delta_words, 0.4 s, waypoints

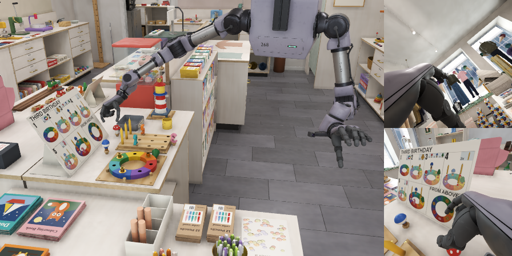R -426 682 1637, 7 78 -62, -100 5 -6, 33, tips 15 13 124, 23 80 125, 5 44 74, -11 40 66, -27 38 59. L 476 510 939, -8 45 -89, 3 89 45, 96, tips 15 12 123, 26 -105 124, 5 -106 125, -16 -106 122, -40 -102 103. Base. Camera 779, 0 41 91, 100 1 0

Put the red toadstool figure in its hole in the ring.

R right 12 down 4 away 61 tipaway 3 ccw 1 open 1t500500500i500500500m500500500r500500500 L right 0 tipaway 0 B500500500
